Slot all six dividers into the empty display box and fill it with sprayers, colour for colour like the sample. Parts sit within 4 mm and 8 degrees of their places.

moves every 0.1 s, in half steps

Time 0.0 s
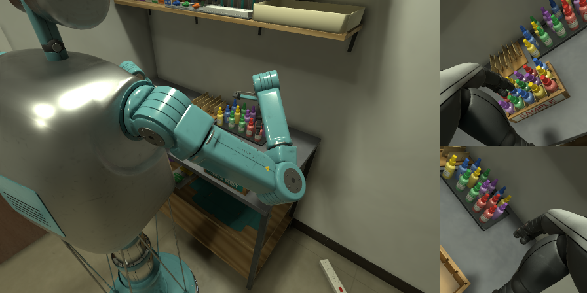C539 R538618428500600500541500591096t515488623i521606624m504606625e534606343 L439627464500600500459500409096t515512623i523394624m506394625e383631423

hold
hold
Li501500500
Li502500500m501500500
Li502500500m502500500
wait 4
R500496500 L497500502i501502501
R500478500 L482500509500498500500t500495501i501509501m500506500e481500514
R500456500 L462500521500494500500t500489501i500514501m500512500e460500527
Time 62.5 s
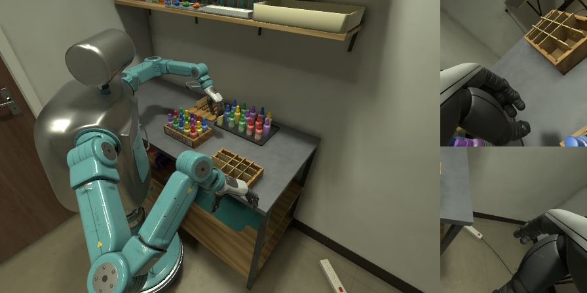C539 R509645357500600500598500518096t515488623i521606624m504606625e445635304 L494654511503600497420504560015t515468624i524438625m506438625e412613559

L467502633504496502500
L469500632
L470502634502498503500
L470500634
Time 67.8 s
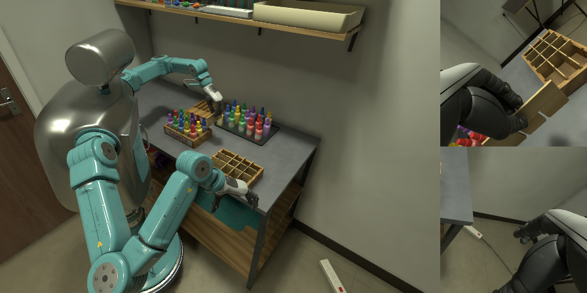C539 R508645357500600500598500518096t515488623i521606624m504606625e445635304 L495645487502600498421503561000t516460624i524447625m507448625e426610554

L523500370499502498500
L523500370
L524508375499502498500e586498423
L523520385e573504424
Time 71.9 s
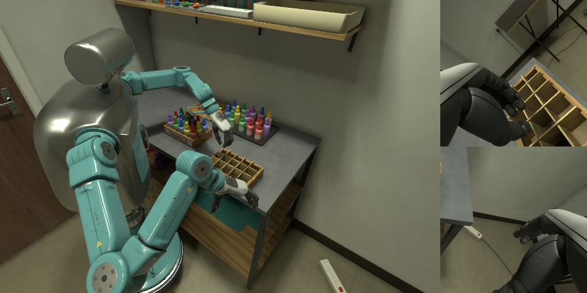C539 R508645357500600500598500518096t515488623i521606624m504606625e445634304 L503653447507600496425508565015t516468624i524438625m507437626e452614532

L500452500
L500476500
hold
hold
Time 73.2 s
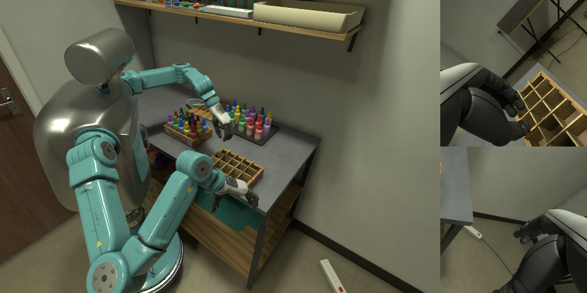C539 R509645357500600500598500518096t515488623i521606624m504606625e445634304 L503647447506600496425508565015t516468624i524438625m507437626e453611532

B500500496
B499500483
B499500466
B498501451
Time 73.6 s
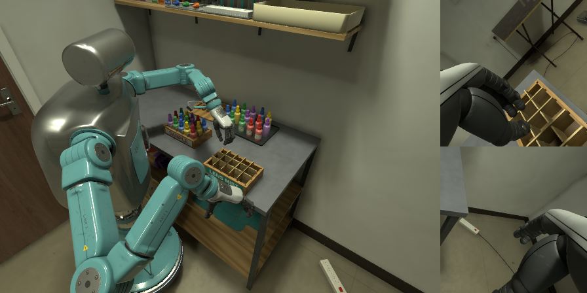C539 R503645349500600500599500511096t515488623i521606624m504606625e438634301 L504647439506600495429508570015t516468624i524438625m507437626e458611528

B498501441
B498501437
B498501439
B498501447
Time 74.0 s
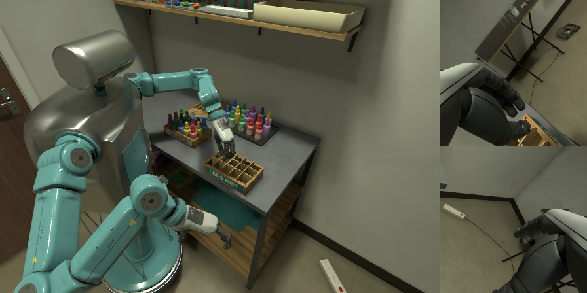C539 R486645328500600500600500492096t515488623i521606624m504606625e414634294 L504647416505600494444507582015t516468624i524438625m507437626e475611513

B498501460
B499500476
hold
hold
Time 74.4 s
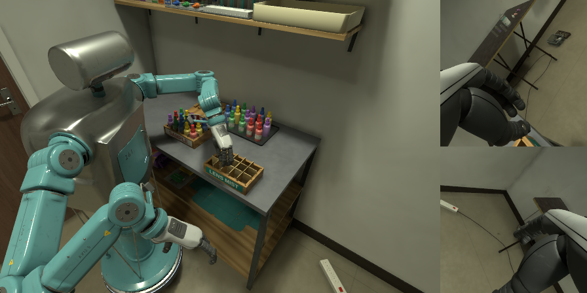C539 R479645322500600500599500486096t515488623i521606624m504606625e402634292 L503647409505600494449507586015t516468624i524438625m507437626e482611505

hold
hold
hold
hold
hold
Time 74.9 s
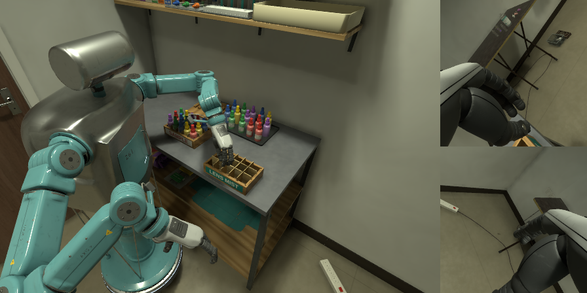C539 R480645323500600500599500486096t515488623i521606624m504606625e403634292 L503647410505600494449508586015t516468624i524438625m507437626e482611505

L506502522500490500500t500505500i500495500m499496499
L513504548501478502500t500506500i500494500m499495499
L521506583501464502500m500495500
L529508607502452503500
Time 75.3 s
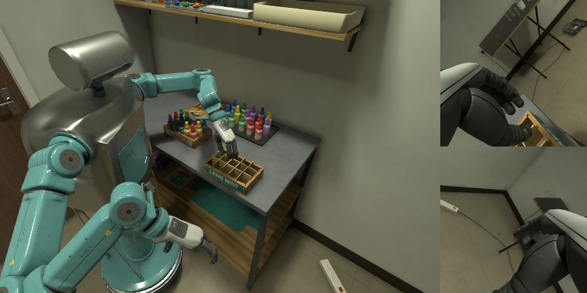C539 R480645322500600500599500486096t515488623i521606624m504606625e403634292 L506648422505600495433507574026t515473624i524433625m506432625e479611512

L533510621502446503500
L535510624504446502500e455494575
L533510625504446502500e452492570
L534510627502448503500e448494565
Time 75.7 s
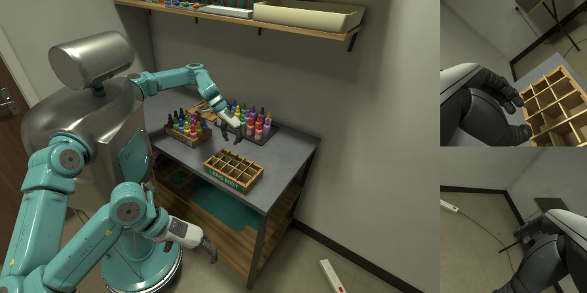C539 R480645322500600500599500486096t515488623i521606624m504606625e403634292 L513650448504600498410504543027t515474624i524432625m507432625e469611528

L536510626502452503500
L536510626502454503500
L535510624502458503500
L533512625499460503500
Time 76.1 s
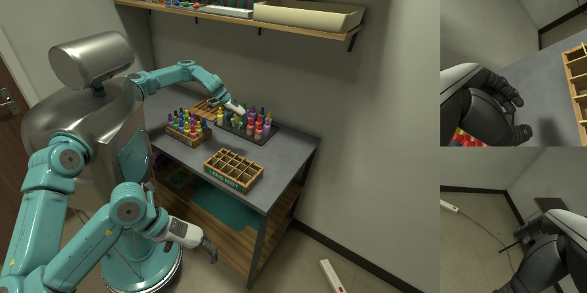C539 R480645322500600500599500486096t515488623i521606624m504606625e403634292 L520652475502600500401502512027t515474624i524432625m507432625e458611540

L534510627501466502500
L534510627501470502500
L536510626501476502500
L535512624501480502500
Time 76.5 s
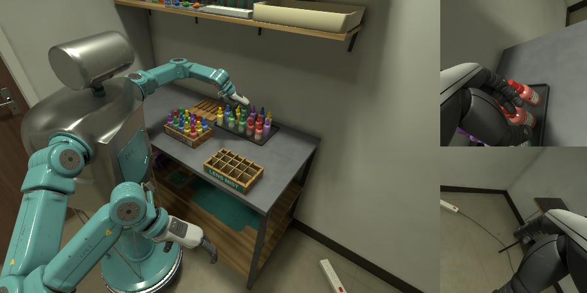C539 R480645322500600500599500486096t515488623i521606624m504606625e403634292 L527655502500600500400500491027t515474624i524432625m507432625e447611547

L530514613500486500500
L526516595500492500500
L517518562502496499500
L510518531
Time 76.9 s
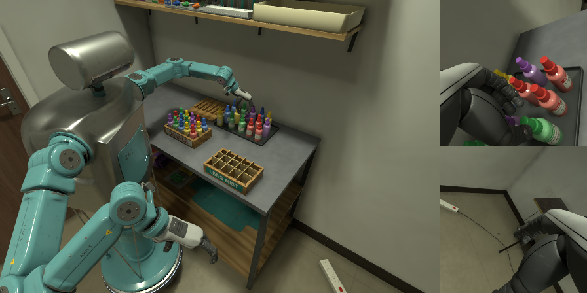C539 R480645323500600500599500486096t515488623i521606624m504606625e403634292 L531658519500600500401500486027t515474624i524432625m507432625e442611550

L503514512
hold
hold
hold
hold
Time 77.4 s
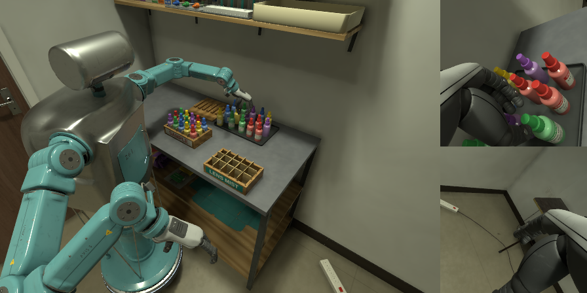C539 R480645322500600500599500486096t515488623i521606624m504606625e403634292 L531659520500600500401500485027t515474624i524432625m507432625e442611550

L499528498e498498501
L501554497498500501500
L499556498
L499542498
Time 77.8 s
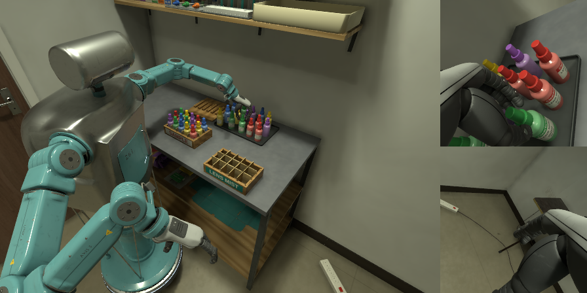C539 R480645323500600500599500486096t515488623i521606624m504606625e403634292 L531669520499600500401499485027t515474624i524432625m507432625e442612550

L500522500
hold
L500500500
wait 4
L501498502
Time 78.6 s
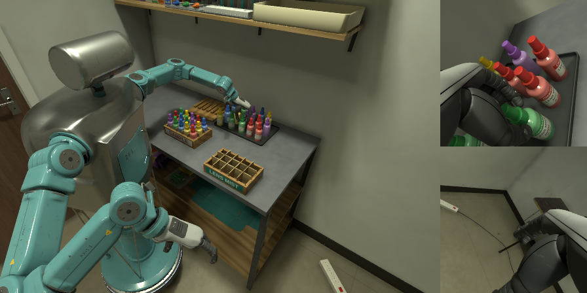C539 R480645323500600500599500486096t515488623i521606624m504606625e403634292 L531670520500600500401500485027t515474624i524432625m507432625e442613550

hold
hold
hold
L500502500t500496500i500504500m500505500
hold
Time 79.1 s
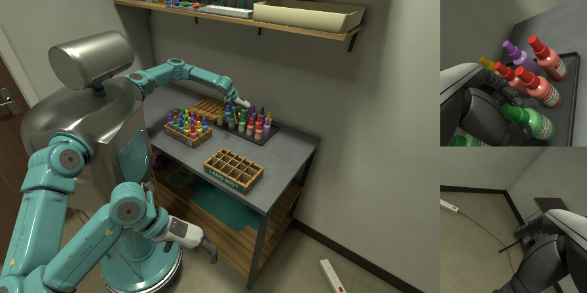C539 R480645322500600500599500486096t515488623i521606624m504606625e403634292 L531670520500600500401500485023t515472624i524434625m507434625e442613550

Li500504500m500505500
Lt500497500i500505500m500505500
Lt500502500m500501500
Lt500498499i499501499m500502499
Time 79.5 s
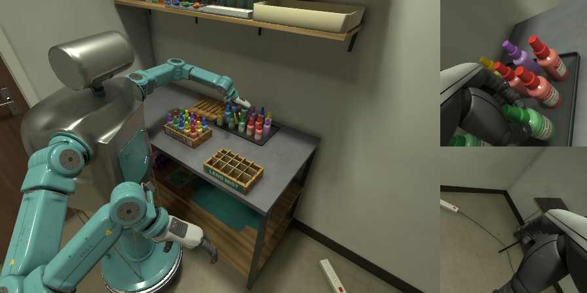C539 R480645322500600500599500486096t515488623i521606624m504606625e403634292 L531670520500600500401500485019t515472624i524438626m507438626e442613550

Lt501488497i499503499m499505498
L500498500t502480494i499507497m499509496
L500478500t502479493i499509497m499510496
L499454498t501480493i498511496m500511495
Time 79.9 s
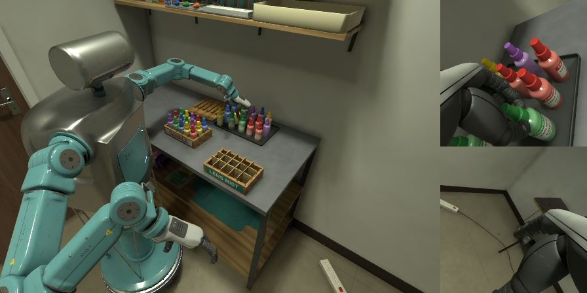C539 R480645323500600500599500486096t515488623i521606624m504606625e403634292 L531667520500600500401500485015t516468623i524438625m506439625e442613550

L494430487500502500500
L487416471500506500500
L473420441500518500500i498510497m499510496
L461438414500530500500
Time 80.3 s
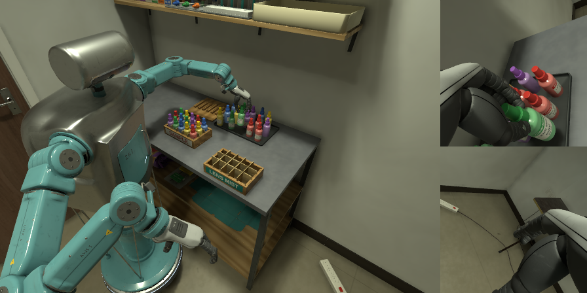C539 R480645323500600500599500486096t515488623i521606624m504606625e403634292 L527651511500600500400500494015t516469624i524438625m506439625e442610550

L455460396500540500500
L452478389500548500500
L450488385500554500500e520494490
L449496383498556501500e525494487
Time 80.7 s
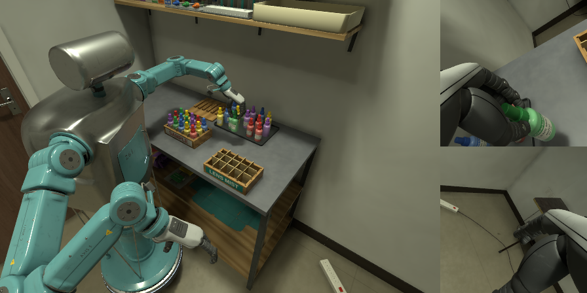C539 R480645323500600500599500486096t515488623i521606624m504606625e403634292 L517647488500600500404500529015t516469624i523438625m506439625e444609549

L450500385498554501500
L451502387498550501500
L456502398498540501500
L462502413500530500500
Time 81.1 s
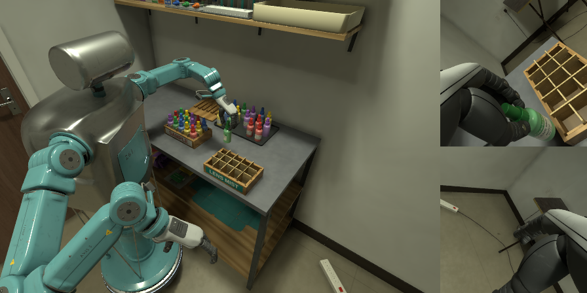C539 R480645322500600500599500486096t515488623i521606624m504606625e403634292 L508647465500600500419500559015t516468624i523438625m506439625e452609544

L475504440500518500500
L486504466498508501500
L493504485498504501500
hold
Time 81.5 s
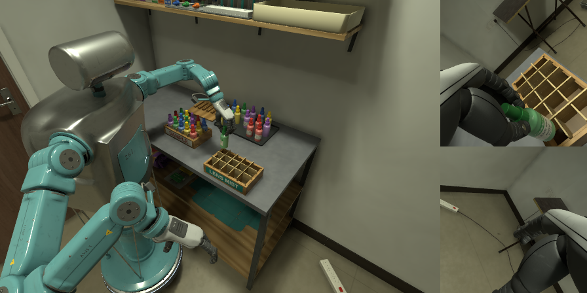C539 R480645323500600500599500486096t515488623i521606624m504606625e403634292 L505648458500600500423500564015t516468624i523438625m506439625e457610540

L500500500
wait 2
L499518503497500499500t500481494
L499536503
L499546503
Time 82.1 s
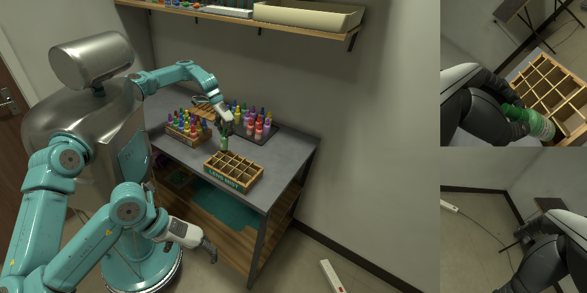C539 R480645322500600500599500486096t515488623i521606624m504606625e403634292 L505652459500600498423501564015t515469624i523438625m506439625e456612541

L501548502499498498500
L500558500e495514503
L500564500
L500552500
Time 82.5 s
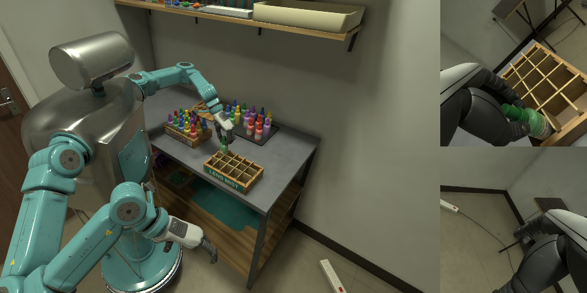C539 R480645323500600500599500486096t515488623i521606624m504606625e403634292 L505664459501600498423502564015t515469624i523438625m506439625e455615542

L500536500
L500518500
hold
hold
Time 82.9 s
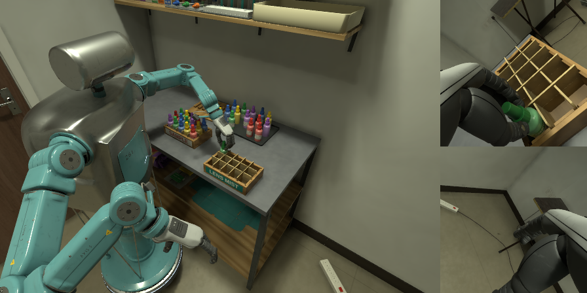C539 R480645323500600500599500486096t515488623i521606624m504606625e403634292 L505669459501600498423502564014t513468624i524437625m506442624e455617541

Li498512496m500505497
Lt502488496i499509497m500502499
Lt501494499i499504499m500501500
L500498500t500499500i499500500m500501500
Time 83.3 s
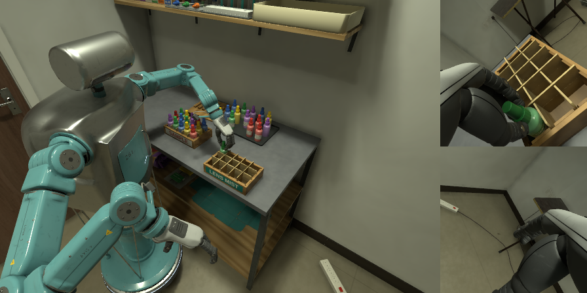C539 R480645322500600500599500486096t515488623i521606624m504606625e403634292 L505668459501600498423502564015t513469624i524437625m506441624e455617541

Lt500501500i500499500m500499500
L500496500t500501500i500499500
L500482500t500502500i500498500m500498500
L500460500t500502500i500497500m500497500
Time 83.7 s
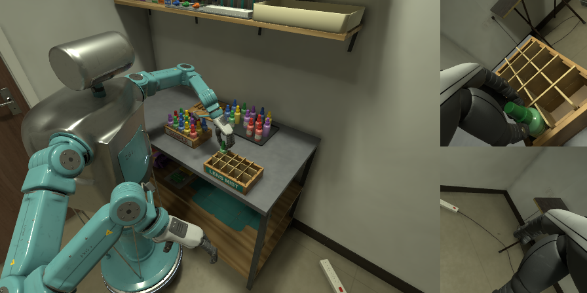C539 R480645323500600500599500486096t515488623i521606624m504606625e403634292 L505667459501600498423502564019t513471624i524435626m506440624e455616542

L503442508t500503500i500497500m500497500
L506432522500498500500t501502500i500499500m500495500
L514442553501492502500
L524460591501482502500t502501500m500496501
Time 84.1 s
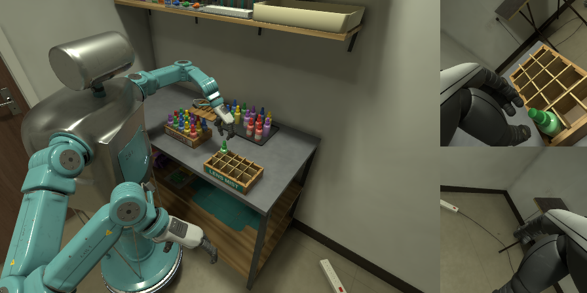C539 R480645322500600500599500486096t515488623i521606624m504606625e403634292 L506654464501600498421502562025t513473624i524432626m506435625e452612544

L530478620500474500500
L534490632500468500500
L534498634501464502500m501499500
L534500634503462501500
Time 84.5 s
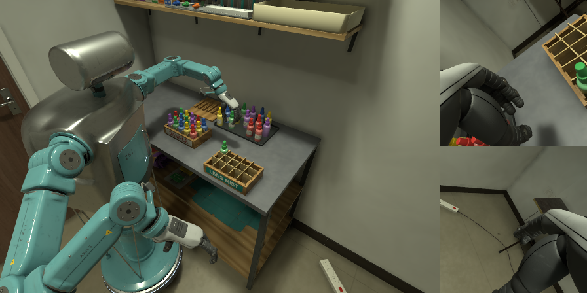C539 R480645323500600500599500486096t515488623i521606624m504606625e403634292 L513651491500600498410501543026t515474624i524433626m506432625e438609552

L536500633503460501500
L536500633503460501500
L534502634503460501500
L534504634502464499500
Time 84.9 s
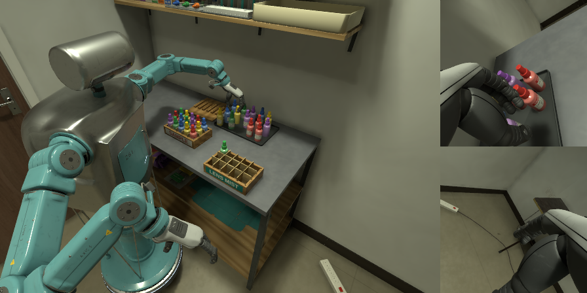C539 R480645322500600500599500486096t515488623i521606624m504606625e403634292 L520651519500600499401500515027t515474624i524433626m507432625e430608554

L531512626500470500500
L529524611500476500500
L523532582503484501500
L513534544
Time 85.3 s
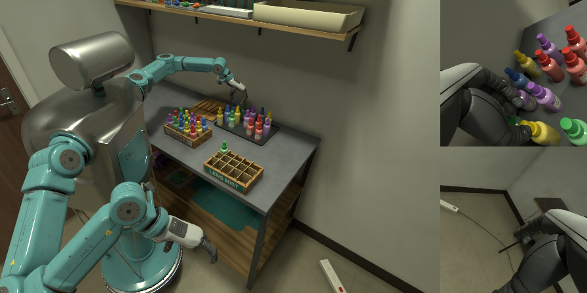C539 R480645323500600500599500486096t515488623i521606624m504606625e403634292 L526656542500600499400500497027t515474624i524433626m507432625e430608554

L504524514502498499500
L499512503
hold
hold
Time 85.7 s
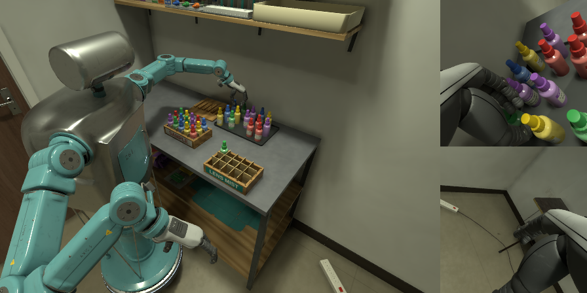C539 R480645323500600500599500486096t515488623i521606624m504606625e403634292 L526659545500600500400500496027t515474624i524433626m507432625e430609554

L501528497
L501554497
L502558499
L500542500
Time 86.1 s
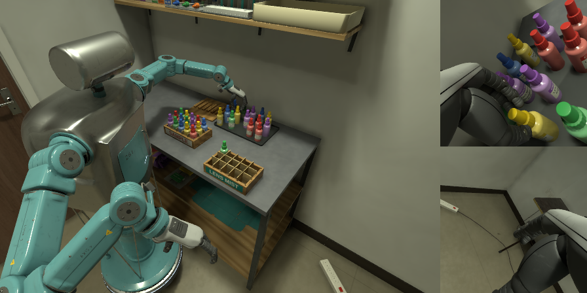C539 R480645323500600500599500486096t515488623i521606624m504606625e403634292 L526667544500600500400500497027t515474624i524433626m507432625e431610554

L500524500
hold
L500500500
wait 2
L500500500t500496500i500506500m500505500
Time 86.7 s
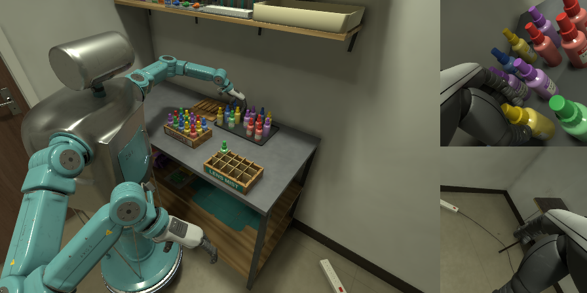C539 R480645322500600500599500486096t515488623i521606624m504606625e403634292 L526670544500600500400500497027t515474624i524433626m507432625e431611554

L500502500
Lt500496500i500506500m500505500
Lt500499500i500502499m500505500
Lt501496499i499504499m500502499
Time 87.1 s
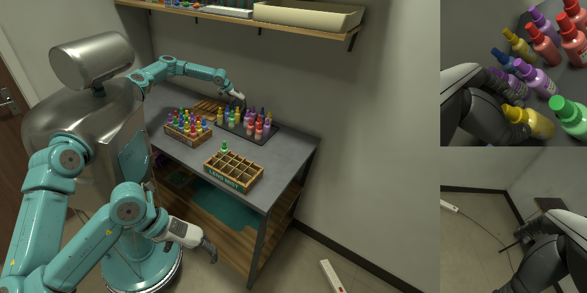C539 R480645322500600500599500486096t515488623i521606624m504606625e403634292 L526670544500600500400500496019t515471624i524438626m507437626e431611554

Lt502487497i499507498m499505498
Lt502484495i499508497m499505497
L500496500
L500476500t501485495i498509497m500507497
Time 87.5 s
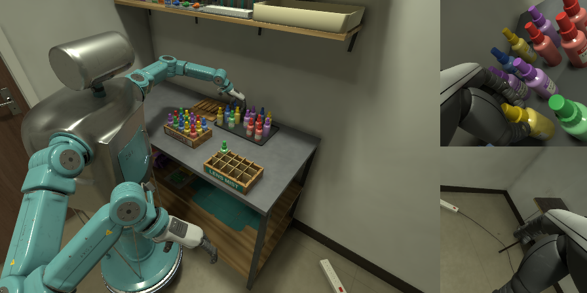C539 R480645323500600500599500486096t515488623i521606624m504606625e403634292 L526671544500600500400500497016t515469624i524438625m506438625e431611554

L500446500t501486496
L499410498
L500384493t502485495i499510497
L497380472t502482494i499511497m499508497
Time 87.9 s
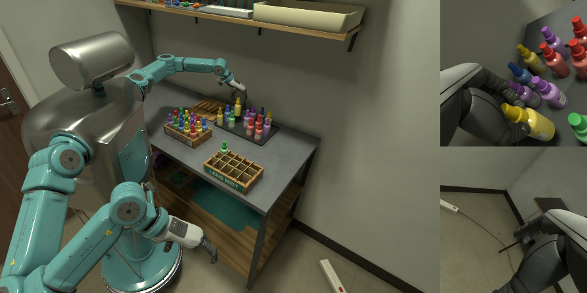C539 R480645323500600500599500486096t515488623i521606624m504606625e403634292 L526653544500600500400500496016t515469624i524439625m507438625e430608554

L491394444t502480493i498512496m499509496
L486426410t502479493
L484460383498498501500
L482486368i498512496
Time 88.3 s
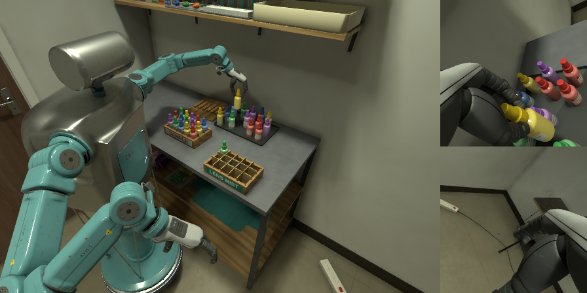C539 R480645323500600500599500486096t515488623i521606624m504606625e403634292 L524637526500600500400500496015t514469624i524439625m506439625e434608553

L481496366e544500484
L480500364
L480500364497498499500
L480500364
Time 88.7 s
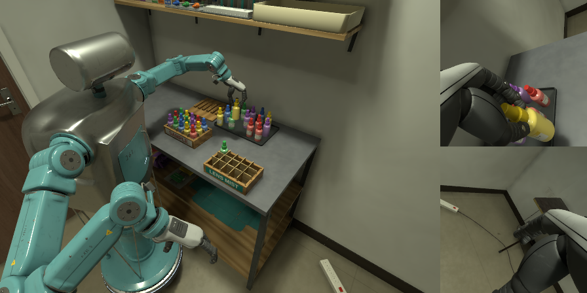C539 R480645323500600500599500486096t515488623i521606624m504606625e403635292 L520637498500600499400500495015t514469624i524439625m506439625e446608548

L481500366
L481500363498498501500
L481500366
L481500378497500499500
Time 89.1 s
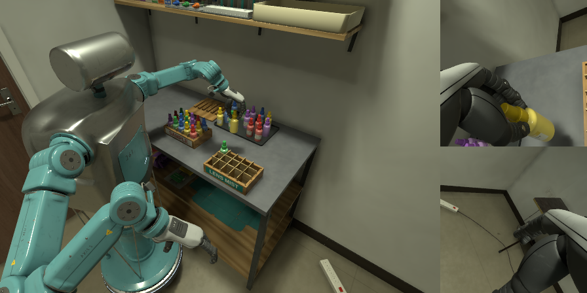C539 R480645322500600500599500486096t515488623i521606624m504606625e403635292 L516637469500600498400500494015t514469624i524439625m506439625e464609534

L484502395497500499500
L489506425t503480494m500508497e541496441
L494506457
L497502483
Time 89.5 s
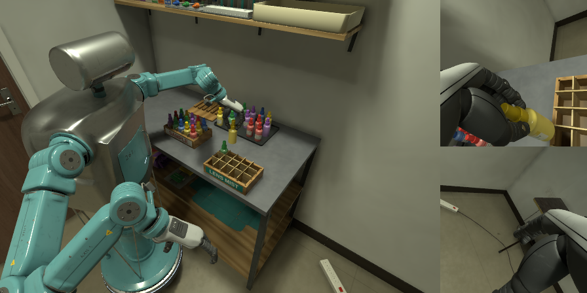C539 R480645322500600500599500486096t515488623i521606624m504606625e403634292 L513638452500600498400500494015t514469624i524439626m506438625e474609522

hold
L500500500t503482494
Li497511496m500508497
Lt503483494
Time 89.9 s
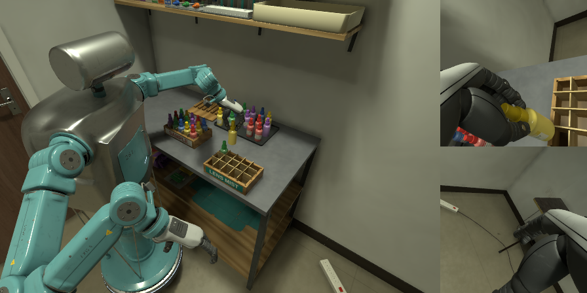C539 R480645322500600500599500486096t515488623i521606624m504606625e403634292 L513638452500600497400500494015t515469624i524439626m506438625e474609521

L500510500m500507497
L499530498503500498500
L499550498
L498566497504500500500t502481494
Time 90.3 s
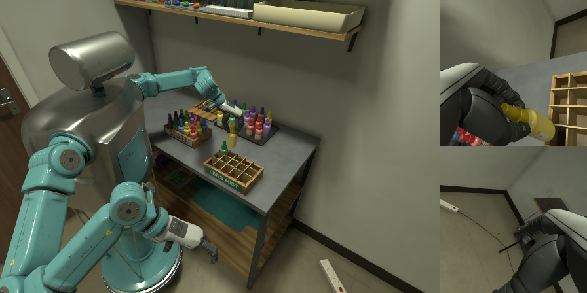C539 R480645322500600500599500486096t515488623i521606624m504606625e403634292 L513644452501600499400501494016t515469624i523439626m507439625e474612521

L499568498
L500554500
L500544500t502484495i499510497m500506498
L500544500t501487496i499509497m500505498
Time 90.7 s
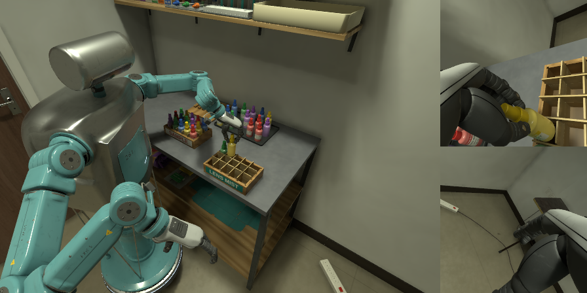C539 R480645323500600500599500486096t515488623i521606624m504606625e403634292 L513656452501600500400501494016t515469624i523439626m507439625e473618522

L500550500e495518503
L500554500t501485496i498510497m499506498e495518503
L500550500t502483495m499507497
L500536500t502481494i498511497m499508497
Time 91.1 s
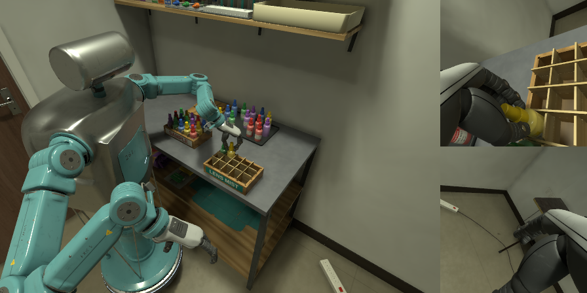C539 R480645323500600500599500486096t515488623i521606624m504606625e403634292 L513666451501600500400501494016t514469624i524439626m506439625e472622522

L500520500i498511496
Lt502482494
Lm500507497
hold
hold
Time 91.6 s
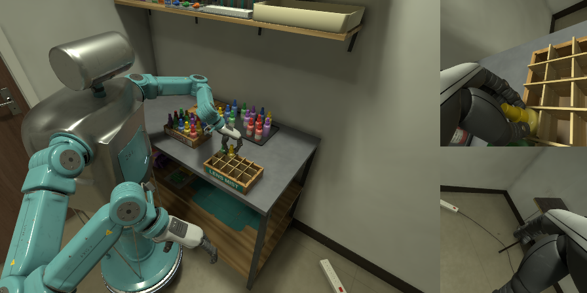C539 R480645323500600500599500486096t515488623i521606624m504606625e403634292 L513669451501600500400501494016t514469624i524439626m506439625e472623522

Lt501491498i499505499m500503499
L500498500t500499500i500500501m499500500
Lt500501500i500499500m500499500
L500494500t500501500i500499500m500499500
L500474500t500502500i500498499m500498500
